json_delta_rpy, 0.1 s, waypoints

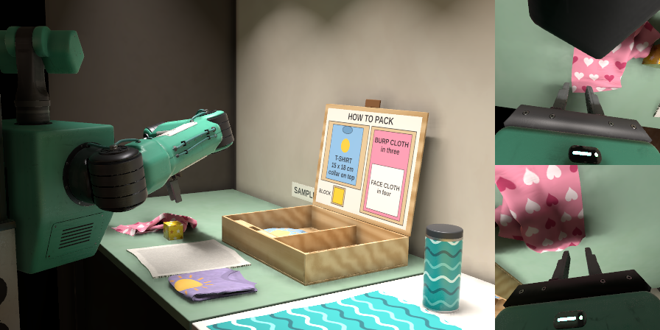R 659 139 79, 23 -12 -97, 41 91 -1, 31. L 491 220 70, 23 -10 -97, -41 -91 0, 32. Base. Camera -791 -1212 493, 80 59 -15, 59 -81 0

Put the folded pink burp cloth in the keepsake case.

{"right": {"position": {"x": -6.7, "y": 4.1, "z": -28.6}, "rotation": {"roll": 0.3, "pitch": -0.1, "yaw": -0.8}, "grip": 0.27}, "left": {"position": {"x": -5.5, "y": -4.1, "z": -23.5}, "rotation": {"roll": 0.1, "pitch": -0.1, "yaw": -1.7}}, "base": {"forward": 0.0, "left": -0.1, "turn_left": 0.0}}
